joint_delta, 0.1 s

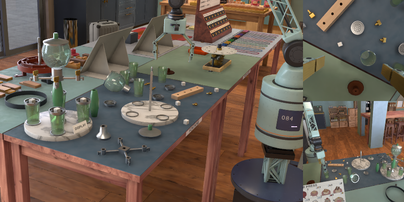R joints 97 27 116 0 38 -97, -46 -650 125, 0 0 -100, 0 -100 0, 176. Torso joints 18. Camera 2210 -547 738, -93 -9 -36, -11 99 5

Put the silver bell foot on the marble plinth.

R495500498500502505500
